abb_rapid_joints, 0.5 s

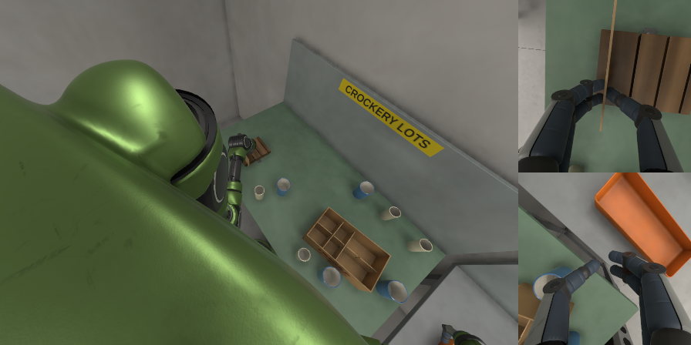R joints 55 -4 118 34 -99 90, 348 -526 182, 8 -31 -95, -79 -60 13, 13, tips 0 -16 146, 12 14 146, -12 15 146. L joints 42 -3 99 20 -62 117, 416 522 80, -2 32 -95, 98 -16 -8, 0, tips 0 8 144, 12 -6 146, -12 -6 146. Torso joints 793. Base. Camera 77 47 921, 33 34 -88, 72 -70 0
T_ROB_R: MoveAbsJ [55.3,-4.0,118.0,34.0,-98.6,90.0], vmax, fine, tool0;
T_ROB_R: g_MoveTo 13.1;
T_ROB_R: Set_thumb [0.0,-15.8,145.8];
T_ROB_R: Set_index [11.5,14.2,146.4];
T_ROB_R: Set_middle [-11.5,14.5,146.5];
T_ROB_L: MoveAbsJ [41.8,-3.1,99.2,20.3,-62.2,117.5], vmax, fine, tool0;
T_ROB_L: g_MoveTo 0.0;
T_ROB_L: Set_thumb [0.0,8.4,144.1];
T_ROB_L: Set_index [11.5,-6.2,146.2];
T_ROB_L: Set_middle [-11.5,-6.4,145.9];
Set_torso [793.2];
Set_base [0.0,0.0,0.0];

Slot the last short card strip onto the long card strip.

T_ROB_R: g_MoveTo 13.0;
T_ROB_R: Set_thumb [0.0,-15.9,145.7];
T_ROB_R: Set_index [11.5,14.3,146.4];
T_ROB_R: Set_middle [-11.5,14.6,146.4];
T_ROB_L: MoveAbsJ [41.6,-2.9,105.6,19.2,-68.4,120.1], vmax, fine, tool0;
T_ROB_L: Set_thumb [0.0,-12.3,132.9];
T_ROB_L: Set_index [11.5,11.3,137.5];
T_ROB_L: Set_middle [-11.5,8.9,138.5];
Set_base [0.1,0.1,0.0];
